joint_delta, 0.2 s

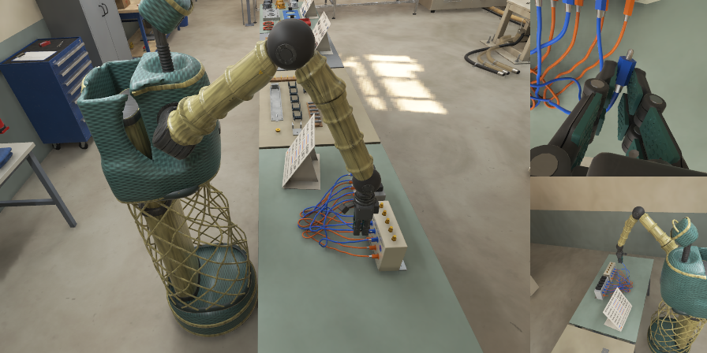R joints 137 18 -12 109 -10 -22 0, 680 -446 215, 6 -1 -100, -21 -98 -1, 13. Torso joints 834. Base. Camera 307 -1196 1141, 4 76 -65, 99 -10 -5

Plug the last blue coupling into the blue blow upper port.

R432522526451479520466487 B500500500
